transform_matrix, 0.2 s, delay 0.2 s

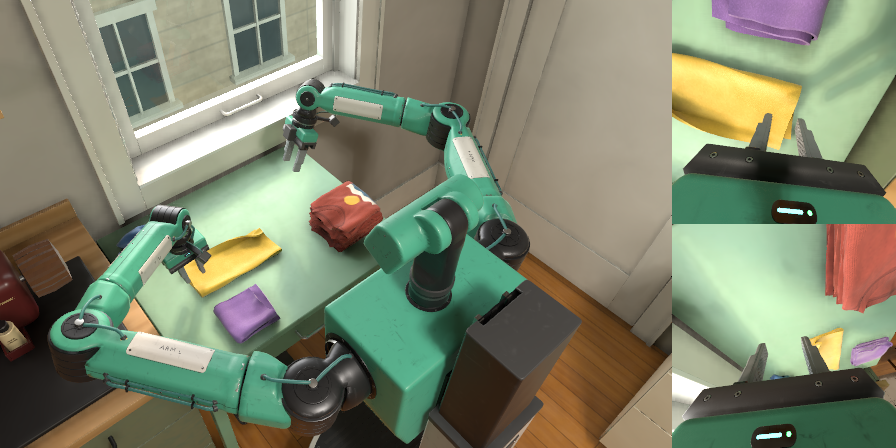R 720 -181 904, -1 38 -93, -99 15 7, 50. L 620 215 810, 0 -7 -100, -3 100 -7, 35. Base. Camera -249 470 1912, 51 -44 -74, -64 -77 1
right matrix: -0.165 -0.986 -0.007 0.720 -0.914 0.151 0.376 -0.181 -0.370 0.068 -0.927 0.904; gripper: 0.050
left matrix: -0.999 -0.035 -0.004 0.620 -0.034 0.997 -0.075 0.215 0.007 -0.074 -0.997 0.810; gripper: 0.035
base: 0.000 0.000 0.000

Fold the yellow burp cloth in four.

right matrix: -0.166 -0.986 -0.006 0.720 -0.914 0.151 0.376 -0.181 -0.370 0.068 -0.927 0.904
left matrix: -0.987 -0.161 -0.005 0.630 -0.160 0.984 -0.075 0.214 0.017 -0.074 -0.997 0.820
